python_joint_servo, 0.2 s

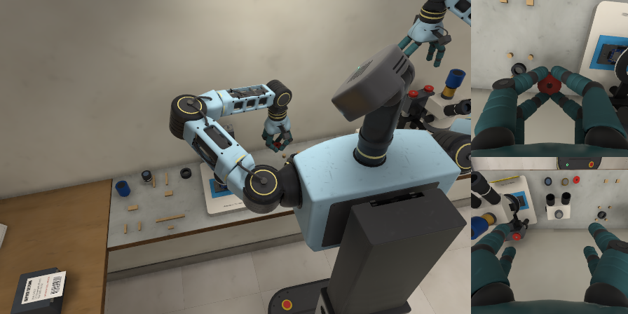R joints 147 61 -110 100 123 -115 -48, 381 -304 1290, 0 0 -100, 0 100 0, 101, tips 18 -59 131, 19 59 131, -19 59 131, -19 -59 131. L joints 109 37 -110 113 100 -76 -13, 416 101 1022, 0 -1 -100, -7 100 -1, 2, tips 19 9 130, 19 -9 130, -19 -6 129, -19 8 130. Torso joints 755. Base. Camera -395 339 1875, 68 -7 -73, -19 -98 -8
right.servo_j([2.572, 1.070, -1.923, 1.750, 2.143, -2.013, -0.845])
right.gripper.move(0.101)
right.move_thumb(0.018, -0.059, 0.131)
right.move_index(0.019, 0.059, 0.131)
right.move_middle(-0.019, 0.059, 0.131)
right.move_ring(-0.019, -0.059, 0.131)
left.servo_j([1.897, 0.639, -1.922, 1.973, 1.754, -1.325, -0.231])
left.gripper.move(0.002)
left.move_thumb(0.019, 0.009, 0.130)
left.move_index(0.019, -0.009, 0.130)
left.move_middle(-0.019, -0.006, 0.129)
left.move_ring(-0.019, 0.008, 0.130)
torso.move(0.755)
base.move(0.000, 0.000, 0.000)

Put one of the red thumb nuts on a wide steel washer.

right.servo_j([2.570, 1.074, -1.924, 1.756, 2.140, -2.010, -0.844])
right.move_thumb(0.018, -0.060, 0.131)
right.move_index(0.019, 0.058, 0.131)
right.move_ring(-0.019, -0.059, 0.132)
left.servo_j([1.963, 0.746, -1.912, 1.886, 1.827, -1.421, -0.381])
left.gripper.move(0.003)
left.move_thumb(0.019, 0.010, 0.130)
left.move_index(0.019, -0.010, 0.130)
left.move_middle(-0.019, -0.009, 0.130)
left.move_ring(-0.019, 0.009, 0.130)
torso.move(0.757)
